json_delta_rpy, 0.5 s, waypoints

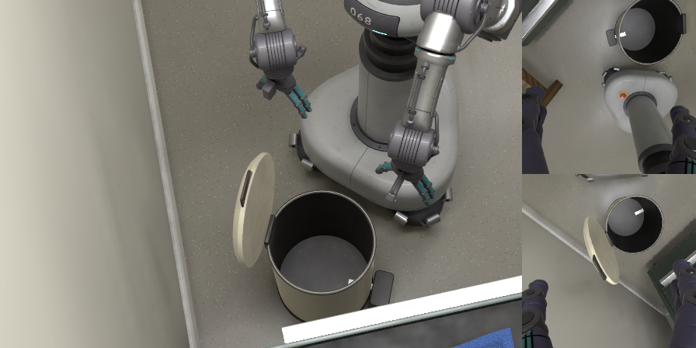R 320 -57 843, 0 0 -100, 0 100 0, 83, tips 0 -50 96, 8 49 97, -8 49 97. L 339 203 815, 0 0 -100, 0 -100 0, 83, tips 0 50 96, 8 -49 97, -8 -49 97. Camera 863 406 2223, -27 -28 -92, -55 83 -9

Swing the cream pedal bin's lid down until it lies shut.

{"right": {"position": {"x": 0.2, "y": 0.0, "z": -19.6}}, "left": {"position": {"x": 0.5, "y": -0.1, "z": -19.6}}}
